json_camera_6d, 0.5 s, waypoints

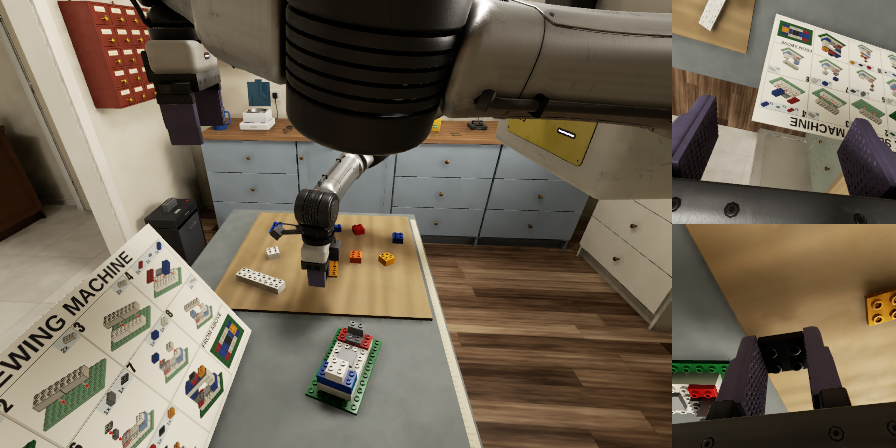R -38 118 738, 0 86 50, 19 -49 85, 31. L -191 -138 453, 0 87 50, 3 50 -86, 94. Base. Camera 549, 0 -87 -50
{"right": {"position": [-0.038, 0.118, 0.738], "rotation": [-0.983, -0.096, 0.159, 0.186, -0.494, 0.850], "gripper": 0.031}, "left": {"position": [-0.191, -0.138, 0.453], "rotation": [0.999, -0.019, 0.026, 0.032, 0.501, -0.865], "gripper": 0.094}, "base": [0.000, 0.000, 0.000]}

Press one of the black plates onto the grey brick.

{"right": {"position": [0.018, 0.155, 0.641], "rotation": [-0.937, -0.177, 0.302, 0.350, -0.472, 0.809], "gripper": 0.001}, "left": {"position": [-0.191, -0.138, 0.453], "rotation": [0.999, -0.019, 0.026, 0.032, 0.501, -0.865], "gripper": 0.094}, "base": [0.000, 0.000, 0.000]}
